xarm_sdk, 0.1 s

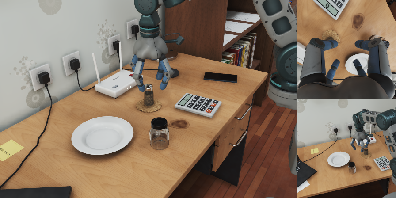R 620 152 151, 1 0 -100, 0 100 0, 74, tips 0 -47 157, 46 0 157, 0 46 157, -46 0 157. Camera 111 834 588, 52 -68 -51, -81 -59 -3
arm.set_servo_cartesian([620.4, 151.5, 151.1, -180.0, 0.3, 180.0])
arm.set_gripper_position(391)
arm.move_thumb(0.0, -46.6, 157.3)
arm.move_index(46.1, 0.0, 157.4)
arm.move_middle(0.0, 46.2, 157.5)
arm.move_ring(-45.9, 0.0, 157.2)

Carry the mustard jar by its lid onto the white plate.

arm.set_servo_cartesian([583.8, 188.5, 146.9, -180.0, 0.0, 180.0])
arm.move_index(46.2, 0.0, 157.5)
arm.move_middle(0.0, 45.9, 157.6)
arm.move_ring(-45.7, 0.0, 157.4)
